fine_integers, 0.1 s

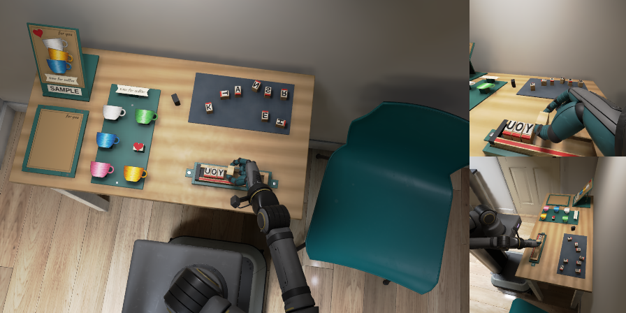R 385 -43 876, 13 68 -72, 98 -19 0, 12, tips 13 23 104, 13 56 105, 6 38 53. Base. Camera 122 -77 2068, 25 2 -97, 13 -99 1
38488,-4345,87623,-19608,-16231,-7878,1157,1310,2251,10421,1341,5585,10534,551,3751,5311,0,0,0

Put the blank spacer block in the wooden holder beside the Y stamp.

37952,-4110,87680,-19309,-16447,-7738,0,1395,3527,10058,1509,4189,10134,553,3758,5310,-3,-14,-4
